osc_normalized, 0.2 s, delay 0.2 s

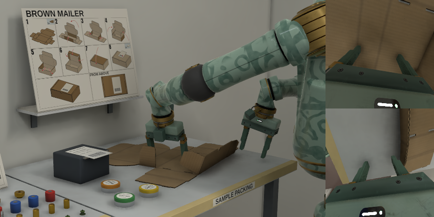R 324 -165 830, 24 -1 -97, 97 -2 24, 64. L 545 3 819, -2 -26 -97, -100 3 1, 103. Base. Camera -176 1432 1280, 45 -87 -19, -89 -46 1

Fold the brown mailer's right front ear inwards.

[0.000, 0.000, 0.000, 0.000, 0.000, 0.000, -0.16, -0.004, 0.001, -0.030, 0.000, 0.000, 0.000, -0.88, 0.000, 0.000, 0.000]
